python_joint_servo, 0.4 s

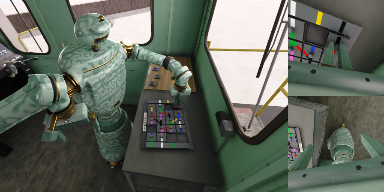R joints 152 74 -106 122 -115 141 -144, 363 -340 251, 0 1 -100, -64 -77 -1, 110. L joints 80 28 -59 94 126 -142 -120, 542 155 55, 0 0 -100, 79 61 0, 11. Torso joints 240. Base. Camera 707 -410 662, -43 58 -69, 83 56 -5
right.servo_j([2.652, 1.288, -1.850, 2.124, -2.006, 2.456, -2.505])
right.gripper.move(0.110)
left.servo_j([1.396, 0.497, -1.027, 1.637, 2.203, -2.479, -2.097])
left.gripper.move(0.011)
torso.move(0.240)
base.move(0.000, 0.000, 0.000)

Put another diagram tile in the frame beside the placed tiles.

left.servo_j([1.369, 0.489, -1.018, 1.631, 2.167, -2.468, -2.107])
left.gripper.move(0.000)
